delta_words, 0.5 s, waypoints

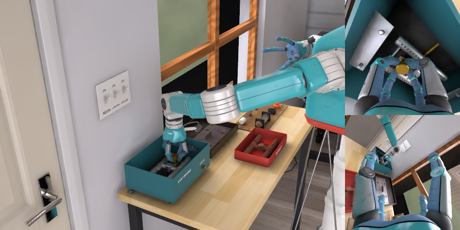R 386 475 1515, -88 7 -46, -47 -9 88, 126, tips 0 -73 123, 72 0 123, 0 72 123, -72 0 123. L -17 755 1258, 0 100 -1, 82 0 -57, 21, tips 0 16 122, 17 0 122, 0 -19 122, -18 0 122. Base. Camera 824, -2 42 91, 100 4 0

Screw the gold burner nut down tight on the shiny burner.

R right 0 L left 2 up 1 cw 18 open 9t500504500i504500500m500495499r496500500 B500500500
